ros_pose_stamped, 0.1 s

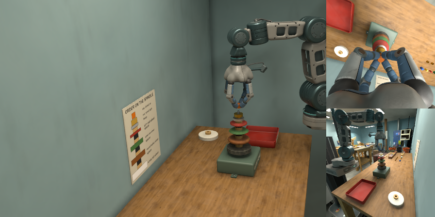R 512 170 280, 1 0 -100, 41 91 0, 14, tips 0 -16 155, 16 0 156, 0 17 156, -17 0 156. Base. Camera 217 1485 724, 41 -86 -32, -91 -41 -8
pose: {position: {x: 0.5124, y: 0.1701, z: 0.2800}, orientation: {x: 0.210, y: 0.978, z: 0.001, w: 0.004}}
gripper: {position: 0.0140}
thumb: {thumb_x: 0.0000, thumb_y: -0.0156, thumb_z: 0.1546}
index: {index_x: 0.0164, index_y: 0.0000, index_z: 0.1558}
middle: {middle_x: 0.0000, middle_y: 0.0175, middle_z: 0.1563}
ring: {ring_x: -0.0167, ring_y: 0.0000, ring_z: 0.1560}
base: {forward: 0.0000, left: 0.0000, turn_left: 0.000}

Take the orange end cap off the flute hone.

pose: {position: {x: 0.5155, y: 0.1647, z: 0.2970}, orientation: {x: 0.223, y: 0.975, z: 0.000, w: 0.004}}
gripper: {position: 0.0000}
thumb: {thumb_x: 0.0000, thumb_y: 0.0198, thumb_z: 0.1263}
index: {index_x: -0.0332, index_y: 0.0000, index_z: 0.1040}
middle: {middle_x: 0.0000, middle_y: -0.0345, middle_z: 0.1033}
ring: {ring_x: 0.0340, ring_y: 0.0000, ring_z: 0.1041}
